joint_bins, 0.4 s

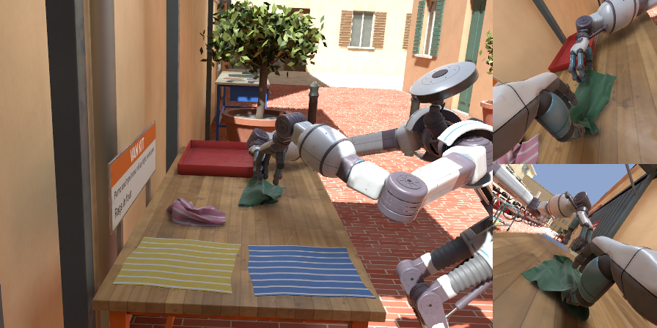R joints 100 37 -56 80 130 -59 -65, 835 -26 895, 2 61 -79, 3 79 61, 55, tips 21 20 153, 30 95 155, 6 95 154. L joints 115 48 -63 99 89 -70 -6, 802 149 948, 3 -2 -100, -58 81 -3, 49, tips 21 -23 153, 30 -93 155, 6 -93 155. Torso joints 270. Base. Camera 881 1900 1459, 0 -97 -26, -100 -2 4

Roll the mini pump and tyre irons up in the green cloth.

127 135 129 126 134 122 123 117 128 128 128 128 128 128 128 128 128 128 128 128 128 128 128 128 106 128 128 128 128 128 128 128 128 128 128 128 128 128
